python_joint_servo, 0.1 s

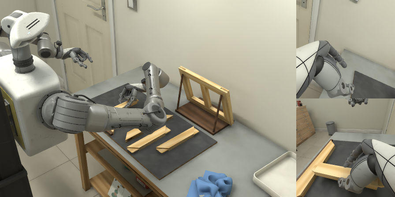R joints 60 11 -47 68 102 -86 -21, 537 116 64, -64 -1 -77, -2 100 0, 14, tips 15 30 133, 17 72 135, 7 48 68, -11 47 60. L joints -22 99 -3 111 -111 1 -92, 524 420 180, 43 -70 -57, -85 -52 0, 29, tips 14 -20 134, 16 -82 135, 7 -47 81, -11 -43 71. Torso joints 665. Base. Camera -292 -1088 1089, 53 64 -56, 77 -64 0
right.servo_j([1.040, 0.193, -0.821, 1.184, 1.772, -1.495, -0.365])
right.gripper.move(0.014)
right.move_thumb(0.015, 0.030, 0.133)
right.move_index(0.017, 0.072, 0.135)
right.move_middle(0.007, 0.048, 0.068)
right.move_ring(-0.011, 0.047, 0.060)
left.servo_j([-0.383, 1.721, -0.057, 1.946, -1.933, 0.022, -1.606])
left.gripper.move(0.029)
left.move_thumb(0.014, -0.020, 0.134)
left.move_index(0.016, -0.082, 0.135)
left.move_middle(0.007, -0.047, 0.081)
left.move_ring(-0.011, -0.043, 0.071)
torso.move(0.665)
base.move(0.000, 0.000, 0.000)

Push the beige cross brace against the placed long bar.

right.servo_j([1.078, 0.111, -0.828, 1.080, 1.746, -1.472, -0.395])
right.gripper.move(0.000)
right.move_thumb(0.018, 0.054, 0.125)
right.move_index(0.019, 0.049, 0.127)
right.move_ring(-0.011, 0.046, 0.060)
left.servo_j([-0.384, 1.719, -0.055, 1.947, -1.933, 0.024, -1.607])
left.gripper.move(0.028)
left.move_index(0.017, -0.082, 0.136)
